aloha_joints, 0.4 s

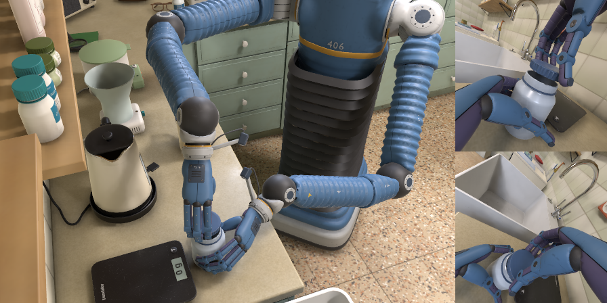R joints 106 23 -91 68 -100 60 -154, 990 -49 957, 2 1 -100, 92 39 2, 67, tips 15 0 143, 23 82 143, 6 83 142, -10 78 137. L joints 54 9 -35 85 6 -43 98, 989 -67 856, 51 -79 -34, -85 -51 -10, 80, tips 15 2 144, 23 -92 142, 6 -93 143, -10 -96 138. Torso joints 233. Camera 1517 280 1724, -66 -34 -67, -44 90 -2
[0.940, 0.164, -0.616, 1.484, 0.111, -0.753, 1.717, 0.69, 0.015, 0.002, 0.144, 0.023, -0.092, 0.142, 0.006, -0.093, 0.143, -0.010, -0.096, 0.138, 1.855, 0.398, -1.583, 1.183, -1.748, 1.041, -2.695, 0.58, 0.015, 0.000, 0.143, 0.023, 0.082, 0.143, 0.006, 0.083, 0.142, -0.010, 0.078, 0.137, 0.233]

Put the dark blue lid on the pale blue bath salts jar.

[0.940, 0.164, -0.616, 1.485, 0.112, -0.754, 1.717, 0.56, 0.017, -0.040, 0.145, 0.021, -0.057, 0.137, 0.006, -0.073, 0.139, -0.010, -0.089, 0.138, 1.836, 0.389, -1.569, 1.153, -1.712, 1.042, -2.716, 0.45, 0.015, 0.003, 0.144, 0.023, 0.080, 0.142, 0.006, 0.082, 0.142, -0.010, 0.078, 0.137, 0.234]
